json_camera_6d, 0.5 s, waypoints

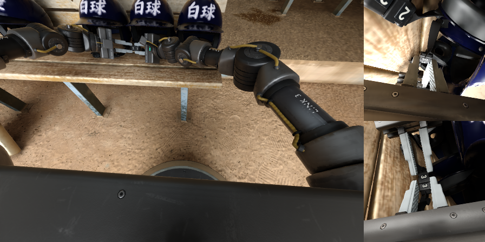R -207 -342 613, -82 -30 48, 9 -91 -41, 22. L -247 -344 610, 81 -17 57, 10 -91 -41, 19. Head 4 59. Camera 394, 0 -52 -86
{"right": {"position": [-0.207, -0.342, 0.613], "rotation": [-0.558, 0.295, -0.776, 0.094, -0.906, -0.412], "gripper": 0.022}, "left": {"position": [-0.247, -0.344, 0.610], "rotation": [-0.582, -0.385, 0.716, 0.099, -0.908, -0.407], "gripper": 0.019}, "head": [0.067, 1.029]}

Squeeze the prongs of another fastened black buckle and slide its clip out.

{"right": {"position": [-0.208, -0.342, 0.612], "rotation": [-0.554, 0.296, -0.778, 0.095, -0.906, -0.412], "gripper": 0.000}, "left": {"position": [-0.246, -0.345, 0.611], "rotation": [-0.582, -0.385, 0.716, 0.098, -0.908, -0.408], "gripper": 0.029}, "head": [0.067, 1.029]}
